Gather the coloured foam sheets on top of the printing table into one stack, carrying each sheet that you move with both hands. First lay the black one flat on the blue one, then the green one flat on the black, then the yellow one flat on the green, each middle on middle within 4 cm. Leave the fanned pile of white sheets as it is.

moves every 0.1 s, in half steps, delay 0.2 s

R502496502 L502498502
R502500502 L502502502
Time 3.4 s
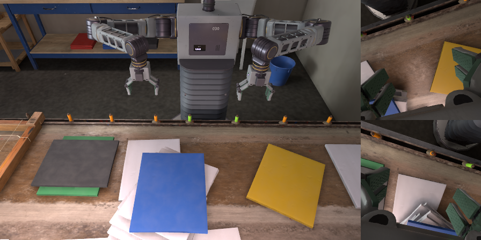C544 R454680487500600501600500497112e393637565 L577674466501600500600499497112e655629530

R500510502e502514496 L502512502e496516496
R500524502e502528496 L502524502e496530496
R502538502e502540494 L500538502e496542496
R502546502e502542496 L500546502e498544496
R502546502e502542496 L502548504e498546496
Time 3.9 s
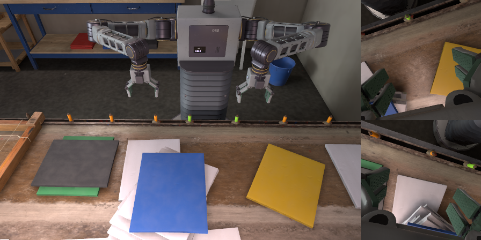C544 R454685487500600501600500497112e392640565 L577678466501600500600499497112e655633529

R500540502e502542496 L502540502e498544498
R500540504e502544496 L500538502e496544496
R500540504e502542496 L500540502e496544496
R502538502e504540494 L500538502e498542496
R502534502e504538494 L502534504e498540498
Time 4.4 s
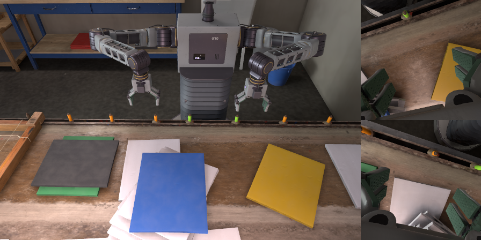C544 R454697487500600501600500497112e392652565 L577691466501600500600499497112e655644529

R502536502e504540496 L502536504e498542498
R502540502e502544496 L502540502e496546496
R500540502e502544496 L500542502e496546496
R500538502e502544496 L500540502e496544496
R500532502e502542496 L502534502e496542496
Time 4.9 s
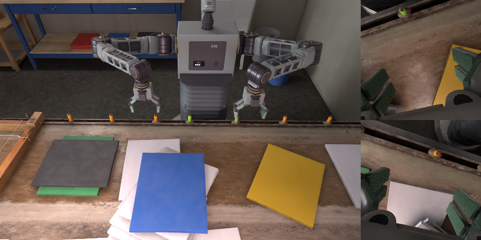C544 R454708487500600501600500497112e392663565 L577701466501600500600499497112e655656529

R502524502e504534494 L502522502e496536498
R502508502 L500508502
hold
hold
hold
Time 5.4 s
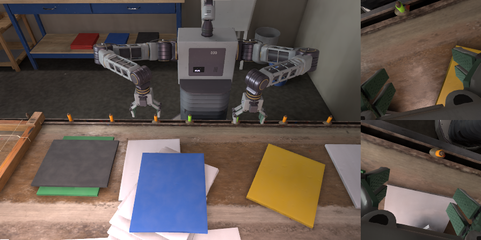C544 R454716487500600501600500497112e393673565 L577709466501600500600499497112e654665529

hold
R490500503498506500500 L492498505498494502500
R478500504498514500496 L481496509498488506496
R460500503496526496500 L461494515501480510500
R446502500496536494495 L443494520501472514492
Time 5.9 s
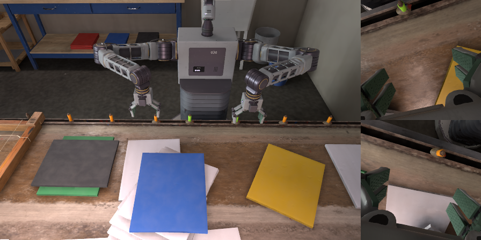C544 R453716487500600500600500494112e392673565 L576709467500600500600500500112e654665529

R432504499495546490500 L424496524505464518500
R426504498497552488496 L412496527509458519496
R423504494501554488500 L408498527516456521500e466498476
R427504491503554486496 L410498525518456521497
R431504491503554486500 L411500523519456519500
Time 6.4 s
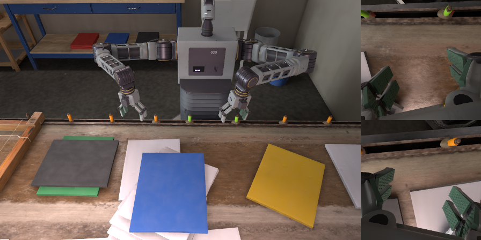C544 R438717486506600496592493461100e388678576 L560708471487599502596512527100e650665526

R433502493505554486496 L413500523521458516497
R433502493507554485500 L415500520523458516500
R431502491507554485496 L419500518523458516497e464506479
R431502491507554485500 L423502516525458516500e469506482
R431500491509554485497 L425502516525458516497
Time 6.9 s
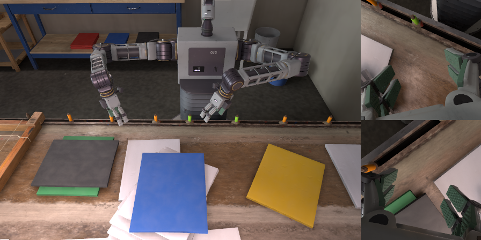C544 R419718483518598495560485421093e386682583 L536708477470595511574516565094e641666520

R429500491509552483500 L429502513527458514500
R431498491509552483496 L433500511527458512497
R427500493509554483500 L435500511527458514500
R429498493509552483497 L439500511525460514500
R427498495511552483500 L440500508527460514500
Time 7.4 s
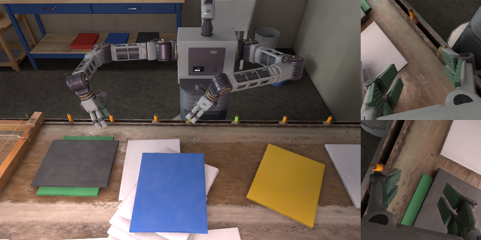C544 R397720480530595491507488401082e385683585 L513709481452586518538502592085e632667516

R427498495511552483496 L444500506529460514495e479506492
R427498495511552483500 L446502506529460514500e483506493
R427498495511552483497 L448500506529460514497
R432498497513552481500 L452500504529462514500
R434500497513552481497e506492473 L454500501529462514500
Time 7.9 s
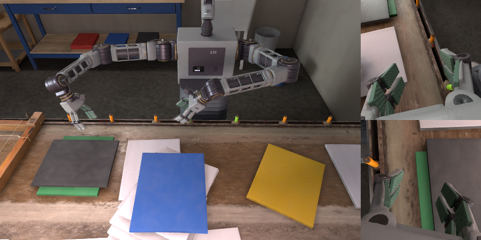C544 R377720479540590483458502409073e386683584 L497710482435574518503479598078e627669513

R436502497513550481500e508488471 L456500501529462514500
R438500499513550481497 L456500501529462516495
R440502498513550481500 L458500499531464516500
R444504498515550481500 L460500497531464516500
R448506496515550481497 L462502497531464518500
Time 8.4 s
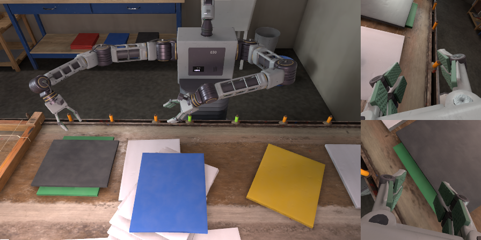C544 R359721477546585474423523440065e387681578 L484711482421561511474452584072e624671512

R454506495515550481495 L462502497531466518495
R456506495512552479500 L464502495533468518500
R460508495512552479500 L462502495534468520500
R464512495512550479500 L462506495534468520500
R467512494512548479495 L461504493534468522495
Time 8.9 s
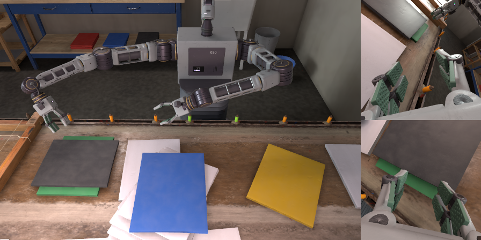C544 R344724476547580462412545485060e390681569 L472712481411546501462425554067e620671511

R471512494512550479500 L461506491534470522500
R475514494512550477500 L461510491534470524500
R479514494510550477500 L459512491534472524500
R485516491508550479496 L457512489532472526496
R485516493508552479500 L455514489532472526500
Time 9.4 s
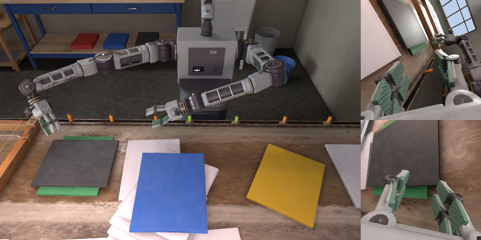C544 R335728473544575450427562530056e393685560 L461715478405529487469406516062e612671509

R487516493506552477500 L453516491532474526500
R493514490505544482500 L457514489528478526500
R495512492503538484500 L463514491524482522497
R500506494503528488500 L475510494517488517500
R500502500501518492500 L484504497511492511500
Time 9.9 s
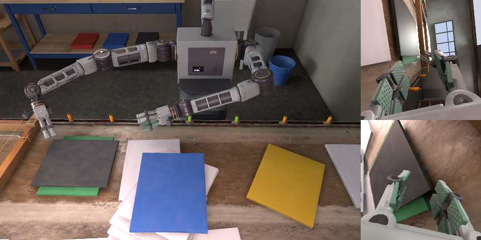C544 R331734470533571438461570560052e388687572 L448720475405513471492402483056e600683507

R504498500 L494500498
L500498502500498502500
hold
R504496504
hold
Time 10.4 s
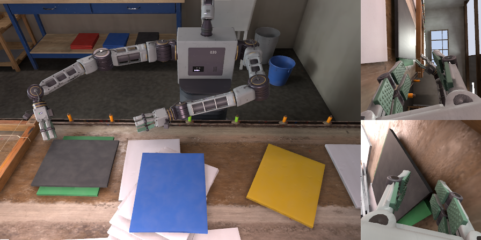C544 R330735469529570435472571564052e387687576 L445722474406509467499403476055e596691507

hold
R504494504
R506492506500502500500 L502492504
hold
R504492506
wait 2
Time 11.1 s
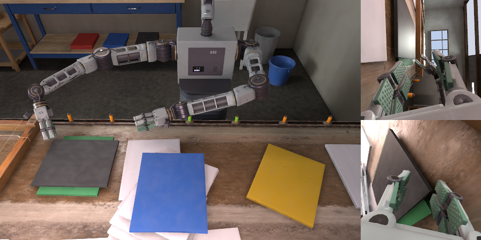C544 R331735469529571435472571565052e387687577 L445721474406509467499403476055e596690507

hold
R504498502
R504502502
R504504504
R504504504
R504504504
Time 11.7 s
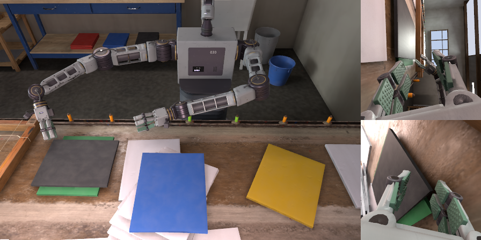C544 R331735469529570435472571565051e387687577 L445721474406509467499403476055e596690507

R504504504
R504504504
R504504504
R504504502
R504504502
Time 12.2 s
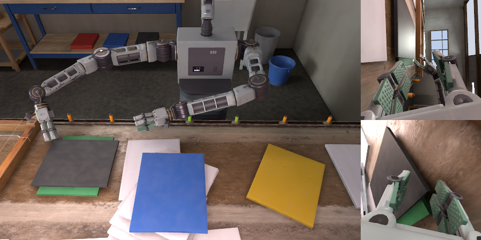C544 R331738469529570435472571565052e387688578 L445721474406509467499403476055e596690507

R504504504
R504504504
R504504504
R504494502
R504494502
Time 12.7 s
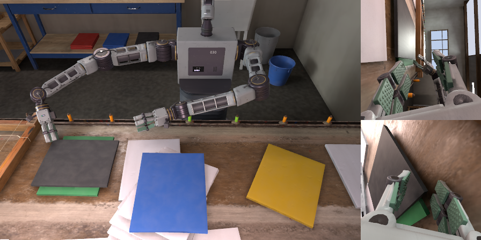C544 R331740469529570435472571565052e387689578 L445721474406509467499403476055e596690507

hold
hold
hold
hold
R507494491
R512494479
